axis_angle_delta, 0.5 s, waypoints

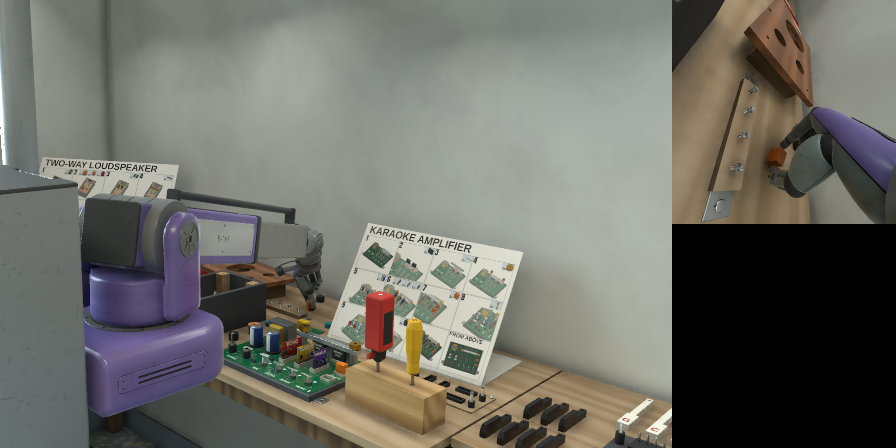R 816 386 24, 27 -14 -95, 46 89 0, 13, tips 15 25 122, 15 70 123, 6 36 87, -9 31 78, -18 32 70. Base. Camera -557 -982 646, 72 67 -21, 69 -73 3

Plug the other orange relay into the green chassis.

position: 0.0 -0.1 -0.1; gripper: 0.4; thumb: 0.0 0.8 0.0; index: 0.0 -0.5 0.0; middle: -0.1 0.0 0.0; ring: 0.0 0.0 -0.1; little: 0.0 0.0 0.1
base: 0.0 -0.1 0.0
